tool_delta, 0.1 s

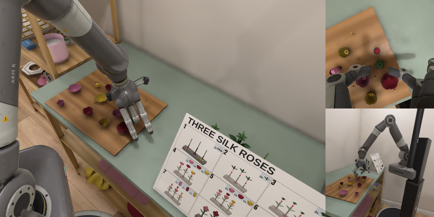R -100 709 610, 16 99 5, 42 -3 -91, 40, tips 0 -33 158, 30 125 157, 0 31 160, -30 125 157. Camera 764, 2 74 67, 100 -3 0

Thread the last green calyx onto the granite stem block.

R499501514500500500499t500500499i500500500m500500500r500500500
